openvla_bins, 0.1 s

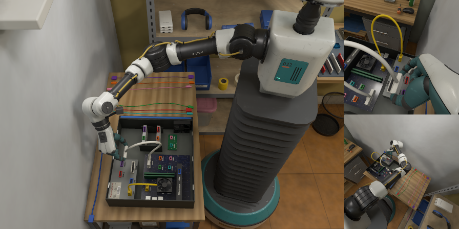R -196 149 1167, 45 44 78, -7 88 -46, 29, tips 17 17 124, 17 77 126, 6 45 63, -10 43 56, -22 41 51. Base. Camera 1215, 0 -59 -81

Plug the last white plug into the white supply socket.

130 133 130 122 126 126 37 128 128 128 128 128 128 128 128 128 128 128 128 128 128 128 128 128 128
